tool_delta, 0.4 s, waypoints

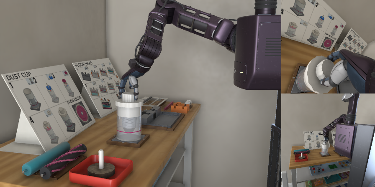R -41 209 1106, 0 100 -1, -68 1 74, 47, tips 7 10 104, 23 69 105, 6 71 105, -9 36 47, -18 35 42. Base. Camera 381, 0 18 98, 100 0 0

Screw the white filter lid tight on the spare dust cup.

R499499499500499494511t500493499i500506500m500506500r500500500l501499501 B500500500
